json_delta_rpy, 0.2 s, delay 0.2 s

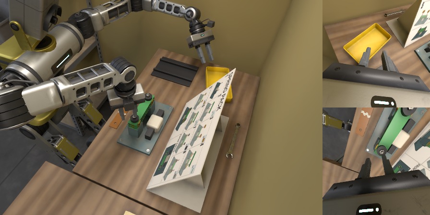R 409 -75 148, 0 0 -100, 77 64 0, 32. L 584 362 116, 57 -48 -67, -65 -76 0, 32. Base. Camera 686 -518 823, -21 59 -78, 93 36 2

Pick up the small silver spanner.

{"right": {"position": {"x": -18.7, "y": -42.2, "z": 3.5}}}
